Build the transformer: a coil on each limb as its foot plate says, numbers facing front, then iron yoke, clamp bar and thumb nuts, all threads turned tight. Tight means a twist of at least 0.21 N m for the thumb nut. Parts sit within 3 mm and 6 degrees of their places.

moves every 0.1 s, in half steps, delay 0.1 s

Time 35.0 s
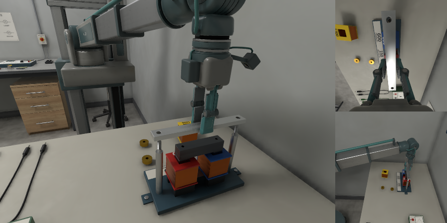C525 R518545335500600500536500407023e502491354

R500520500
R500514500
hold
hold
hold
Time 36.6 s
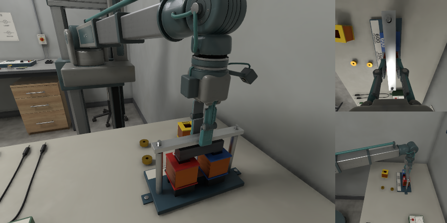C525 R518552334500600500536500407023e503498354

hold
R500502502
hold
R500504500
R500504498
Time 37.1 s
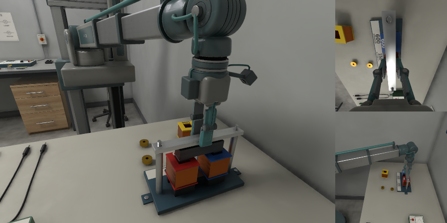C525 R518553335500600500536500407023e503498355

R498506498
hold
hold
R500502500
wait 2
R500502500500500500517
hold
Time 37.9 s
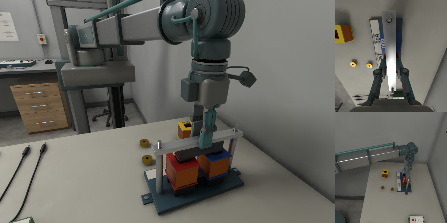C525 R518554335500600500536500407023e503499354

hold
hold
hold
hold
R500492500
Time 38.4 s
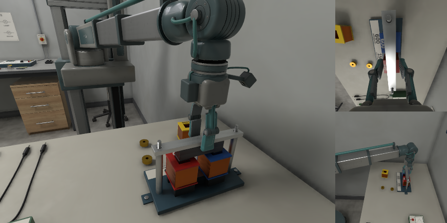C525 R518554335500600500536500407041e503499354

R500476500
R492454506500496500500
R478430515500488500500
R453448531500474500500
R425496546500458500500
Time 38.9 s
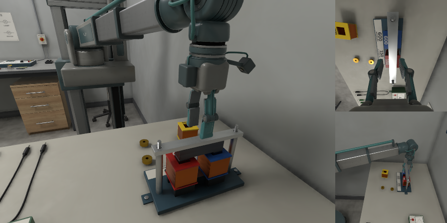C525 R516545336500600500540500408041e501493355

R406550557500446500500
R398576561500442500500
R398586563500442502500
R402590561500444502500
R421590548500454500500
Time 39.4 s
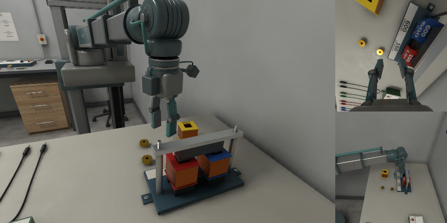C525 R495557349500600500573500431041e483500368

R449586530500470500500
R476572515500484500500
R492554506
R498534502
R498522500
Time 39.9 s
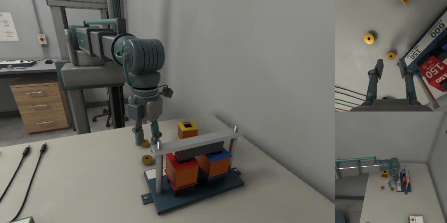C525 R487572354500600500584500446041e473515375

R500512500
hold
hold
hold
R500520500
R498538498
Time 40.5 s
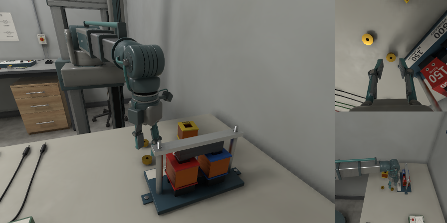C525 R486575354500600500584500446041e473518375

R498554498
R498554498
R500538500
hold
hold
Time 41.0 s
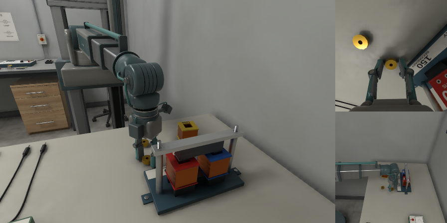C525 R486585354500600500584500446041e473526375

R500500500500500500460
hold
hold
hold
hold
hold
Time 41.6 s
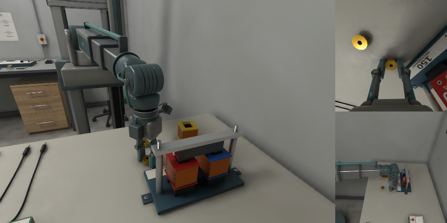C525 R486585354500600500584500446029e473526375

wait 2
R500484500
R500464498
R502430496500496500500
R504400490500492500500
R507378480500482500500
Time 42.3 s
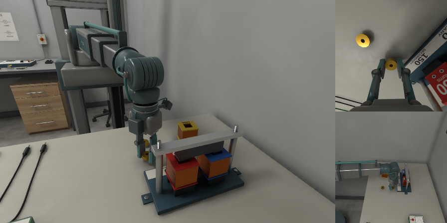C525 R486580353500600500584500446029e473522375

R511370468500472500500
R517374450500454500500
R524382433500438500500
R531400413500422500500
R535420401500412500500
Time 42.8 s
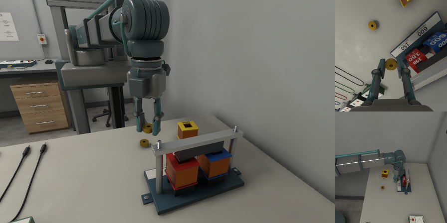C525 R489553345500600500595500470029e476499367

R533450409500418500500
R526474425500432500500
R515498452500456500500
R509512472498476500500
R504518490498490500500
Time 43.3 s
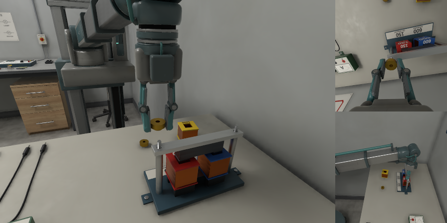C525 R495542328500600500597500524029e483489349

R502514496
hold
hold
R500500500
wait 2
R500508500
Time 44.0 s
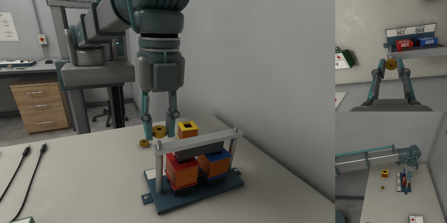C525 R496545326500600500596500528029e483491348

R500514500
R500520500
R500520500
R500522500
R500524500
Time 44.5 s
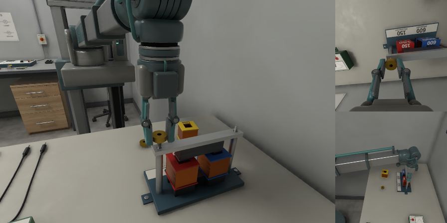C525 R496548326500600500596500528029e483494348

hold
R500508500
hold
hold
R500504500500546500500
R500504500500592500500
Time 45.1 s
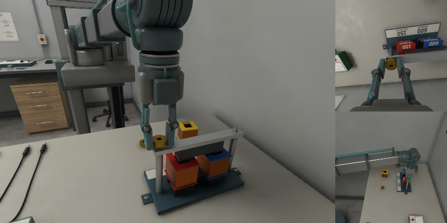C525 R496550326500600500596500528029e483496348

R500504500502626500500
R500504500500634500500
R500504500500638500500
R500504500500638500500
R500504500500638500500
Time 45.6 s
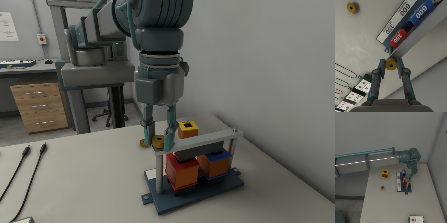C525 R496550326500600500586500448029e483496348

R500504500500638500500
R500504500500638500500
R500504500500638500500
R500504500500638500500
R500504500500638500500
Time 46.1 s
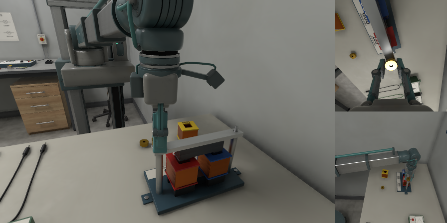C525 R496550326500600500510500400029e484496348

R500504500500640500500
R500504500500640500500
R500504500500638500500
R500504500500638500500
R500502500500638500500
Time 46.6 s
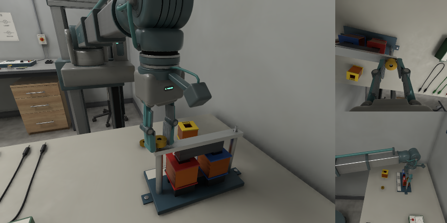C525 R496550326500600500414500450029e484496348

R500502500500638500500
R500502500500638500500
R500502500500638500500
R500502500500640500500
R500502500500640500500
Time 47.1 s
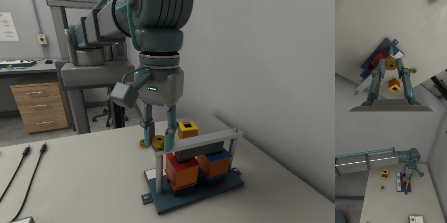C525 R496550326500600500412500548029e483496347

R500502500500638500500
R500502500500638500500
R500502500500638500500
R500502500500638500500
R500502500500638500500
